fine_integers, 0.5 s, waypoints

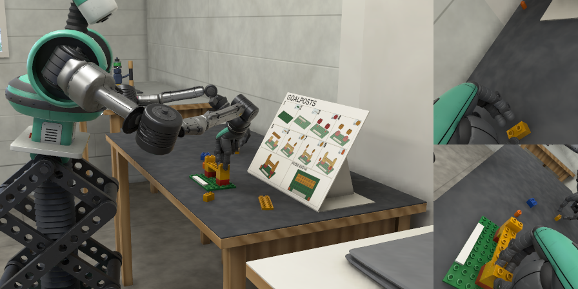R 483 -50 72, -3 2 -100, -20 98 3, 10, tips 15 34 124, 24 58 125, 5 59 125, -10 43 56, -22 42 51. L 604 369 43, -1 1 -100, -97 25 2, 22, tips 15 -28 124, 24 -65 125, 6 -65 126, -10 -41 66, -22 -39 59. Base. Camera 227 -1587 499, 15 96 -23, 99 -15 0
48319,-5043,7248,3056,-30960,-431,1017,1492,3357,12368,2399,5819,12522,543,5927,12494,-1000,4261,5585,-2213,4195,5107,60398,36912,4349,19240,-24778,-278,2224,1526,-2821,12413,2371,-6546,12516,613,-6544,12553,-963,-4051,6572,-2156,-3925,5948,0,0,0

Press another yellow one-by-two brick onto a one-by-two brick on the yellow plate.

48311,-5044,7282,3061,-30955,-432,0,1637,5542,11563,2131,4706,12015,514,4971,12095,-1008,4276,5552,-2178,4201,5121,60393,36868,2178,19372,-24753,-180,2201,1545,-2859,12416,2369,-6552,12514,611,-6550,12550,-966,-4050,6581,-2145,-3876,5974,0,-2,0
